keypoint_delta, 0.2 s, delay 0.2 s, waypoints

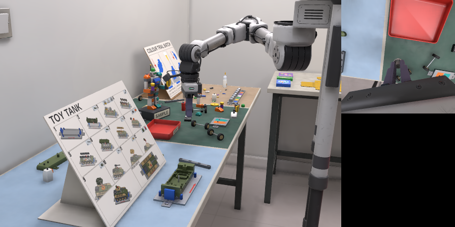R 71 417 1426, 0 100 0, -10 0 100, 12. Base. Camera 520, 0 28 96, 100 -1 0

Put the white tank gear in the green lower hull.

R486500372497500505502500497 B500501500
